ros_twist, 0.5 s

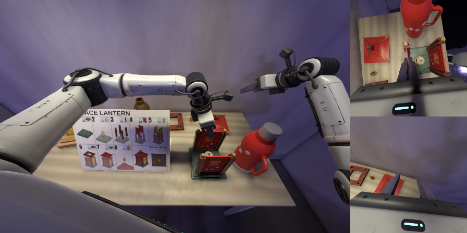R 743 -169 264, 64 31 -71, 43 -90 0, 60. L 487 -28 168, 12 -36 -93, -95 -32 0, 3. Base. Camera 147 25 586, 67 22 -71, 31 -95 0

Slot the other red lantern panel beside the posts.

right_twist: {linear: {x: 0.000, y: 0.000, z: 0.000}, angular: {x: 0.00, y: 0.00, z: 0.00}}
right_gripper: {position: 0.060}
left_twist: {linear: {x: 0.000, y: 0.000, z: -0.012}, angular: {x: 0.00, y: 0.00, z: 0.00}}
left_gripper: {position: 0.024}
cmd_vel: {linear: {x: 0.000, y: 0.000}, angular: {z: 0.000}}
